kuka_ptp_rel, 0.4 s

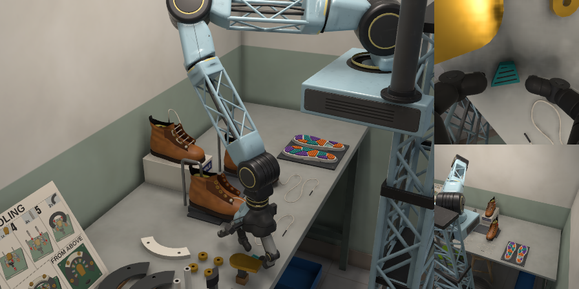R joints -29 79 33 128 56 -43 9, 237 350 25, 5 -2 -100, 92 -38 5, 44, tips 0 -35 158, 30 122 159, 0 32 160, -30 125 157. Torso joints 793. Camera -322 1329 945, 51 -74 -45, -83 -55 -3

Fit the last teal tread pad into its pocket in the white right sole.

PTP_REL {A1 0.08, A2 0.67, A3 -0.18, A4 -0.48, A5 -0.34, A6 -0.10, A7 0.40}
GRIP(40.5)
SET_thumb({thumb_x 0.0, thumb_y 2.9, thumb_z -0.1})
SET_index({index_x 0.0, index_y -0.5, index_z 1.4})
SET_middle({middle_x 0.0, middle_y -1.5, middle_z 0.1})
